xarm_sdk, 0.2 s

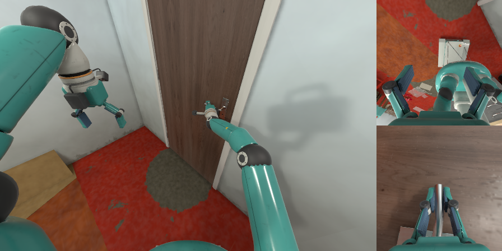R 864 -132 1018, 99 -2 -13, 13 6 99, 15. L 437 254 1199, 0 0 -100, 0 -100 0, 96. Camera 143 1 1452, 76 0 -65, 0 -100 0
right.set_servo_cartesian([863.6, -131.5, 1018.5, 97.4, 3.6, 89.2])
right.set_gripper_position(131)
left.set_servo_cartesian([436.8, 254.2, 1199.4, 179.9, -0.1, 0.0])
left.set_gripper_position(850)

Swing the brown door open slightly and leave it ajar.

right.set_servo_cartesian([864.3, -133.5, 1009.8, 100.9, 7.2, 88.0])
right.set_gripper_position(4)
left.set_servo_cartesian([438.4, 253.6, 1198.9, 180.0, 0.0, 0.0])
